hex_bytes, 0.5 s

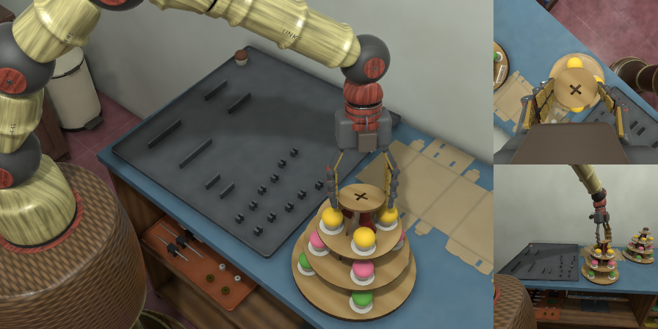R 160 853 676, 2 96 -28, -100 1 -3, 87. Base. Camera 1899, -5 74 67, 100 7 0

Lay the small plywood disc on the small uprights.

80980381880B7AA80564C800800800
